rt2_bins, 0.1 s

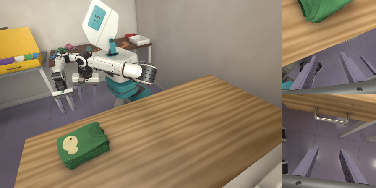R 487 -15 789, 12 29 -95, 97 -24 5, 58. L 383 208 971, 12 -21 -97, 89 -41 20, 61. Base. Camera 535 916 1450, -49 -64 -59, -76 64 -6

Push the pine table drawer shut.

0 128 124 138 128 128 128 140 128 128 128 128 128 128 133 128 128 128
